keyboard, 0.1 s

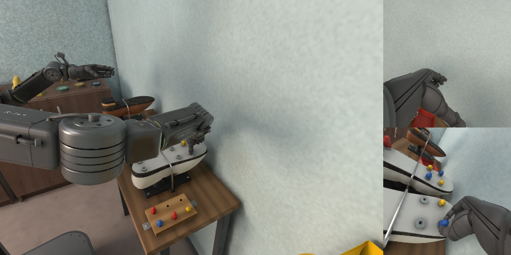R 13 457 586, 0 100 -2, 1 2 100, 4, tips 13 27 104, 13 51 105, 6 37 60, -8 34 53, -18 33 48. L -369 291 901, 93 9 -36, -36 -2 -93, 81, tips 13 10 103, 18 -89 104, 3 -89 105, -11 -90 102, -24 -88 86. Base. Camera 592, 2 53 85, 100 -3 0

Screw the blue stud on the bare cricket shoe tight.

R> e9 x4 thumb -1 1 0 index 0 -1 1 ring 0 0 -2 little 0 0 -1
